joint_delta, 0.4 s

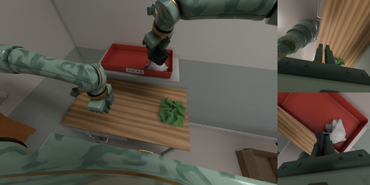R joints 112 7 -110 81 -100 69 3, 526 43 1266, 33 22 -92, 76 -64 12, 14. L joints 89 54 -108 138 103 -93 23, 279 200 1116, -1 0 -100, 100 -1 -1, 9. Torso joints 527. Base. Head 11 54. Camera 92 15 1555, 57 12 -81, 20 -98 0

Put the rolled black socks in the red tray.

R485457497450492468344496 L500500500500500500500501 B500500500
